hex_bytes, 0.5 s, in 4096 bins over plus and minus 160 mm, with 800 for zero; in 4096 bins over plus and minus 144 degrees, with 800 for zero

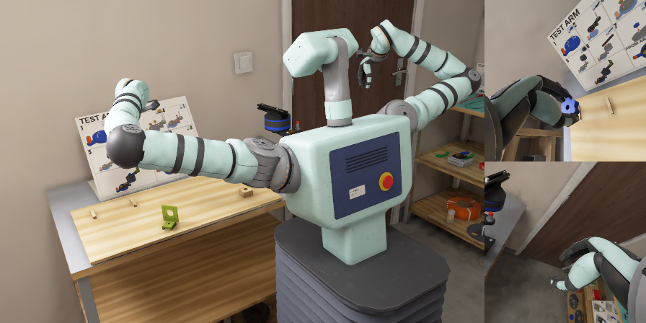R 406 372 1433, -1 100 0, -9 0 100, 32, tips 13 17 104, 20 61 105, 5 62 105. L -382 455 1161, 0 100 -1, 83 0 -55, 25, tips 12 -21 104, 20 -59 106, 6 -59 106. Base. Camera 692, -2 41 91, 100 5 0

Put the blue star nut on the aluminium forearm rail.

8487DF7E87FE7FD8009A58008008008008008008008008007BE7DF81E7FE803800DED80080080080080080080380D8018007EA800
